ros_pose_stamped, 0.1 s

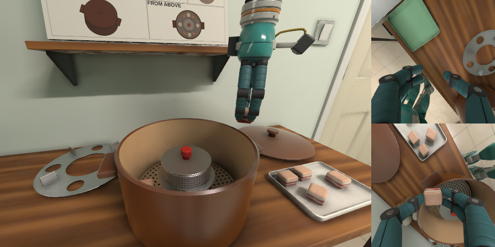R 452 -213 189, -1 0 -100, -85 53 1, 31, tips 0 -24 145, 12 24 146, -12 24 146. L 392 322 206, 1 -1 -100, 80 -60 1, 39, tips 0 29 146, 12 -28 146, -12 -28 146. Base. Head -14 22. Camera 198 -23 275, 90 -23 -37, -24 -97 0
right_pose: {position: {x: 0.4520, y: -0.2128, z: 0.1887}, orientation: {x: 0.483, y: -0.876, z: -0.003, w: 0.003}}
right_gripper: {position: 0.0310}
right_thumb: {thumb_x: 0.0000, thumb_y: -0.0244, thumb_z: 0.1451}
right_index: {index_x: 0.0115, index_y: 0.0237, index_z: 0.1464}
right_middle: {middle_x: -0.0115, middle_y: 0.0235, middle_z: 0.1465}
left_pose: {position: {x: 0.3916, y: 0.3220, z: 0.2062}, orientation: {x: 0.894, y: 0.448, z: 0.004, w: 0.005}}
left_gripper: {position: 0.0394}
left_thumb: {thumb_x: 0.0000, thumb_y: 0.0287, thumb_z: 0.1457}
left_index: {index_x: 0.0115, index_y: -0.0279, index_z: 0.1463}
left_middle: {middle_x: -0.0115, middle_y: -0.0277, middle_z: 0.1464}
base: {forward: 0.0000, left: 0.0000, turn_left: 0.000}
head: {pan: -0.246, tilt: 0.383}

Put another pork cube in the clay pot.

right_pose: {position: {x: 0.4778, y: -0.1512, z: 0.1857}, orientation: {x: 0.401, y: -0.916, z: -0.003, w: 0.002}}
right_gripper: {position: 0.0161}
right_thumb: {thumb_x: 0.0000, thumb_y: -0.0179, thumb_z: 0.1431}
right_index: {index_x: 0.0115, index_y: 0.0181, index_z: 0.1448}
right_middle: {middle_x: -0.0115, middle_y: 0.0179, middle_z: 0.1450}
left_pose: {position: {x: 0.3915, y: 0.3221, z: 0.2059}, orientation: {x: 0.894, y: 0.448, z: 0.004, w: 0.006}}
left_gripper: {position: 0.0397}
left_thumb: {thumb_x: 0.0000, thumb_y: 0.0285, thumb_z: 0.1455}
left_index: {index_x: 0.0115, index_y: -0.0283, index_z: 0.1464}
left_middle: {middle_x: -0.0115, middle_y: -0.0278, middle_z: 0.1463}
base: {forward: -0.0001, left: -0.0001, turn_left: 0.000}
head: {pan: -0.244, tilt: 0.383}
